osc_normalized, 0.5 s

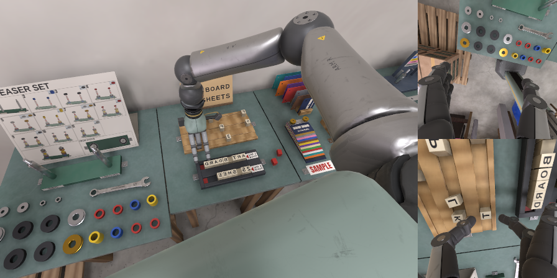R 525 -150 875, -8 1 -100, -98 16 8, 41, tips 0 -31 145, 23 101 131, 0 28 146, -23 100 131. L 347 445 1176, 0 0 -100, 0 -100 0, 126, tips 0 76 145, 23 -74 147, 0 -74 147, -23 -74 147. Base. Head -23 56. Camera 120 -26 1509, 51 -22 -83, -39 -92 0

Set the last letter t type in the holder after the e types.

[0.001, -0.007, -0.107, 0.000, 0.000, 0.000, 0.57, 0.000, 0.031, 0.000, 0.000, 0.000, 0.000, 0.000, -0.031, 0.000, 0.000, 0.000, 0.000, 0.000, 0.000, 0.000, 0.000, 0.000, 0.000, -1.00, 0.000, 0.000, 0.000, 0.000, 0.000, 0.000, 0.000, 0.000, 0.000, 0.000, 0.000, 0.000, 0.000, 0.000, 0.000, 0.000, 0.000]
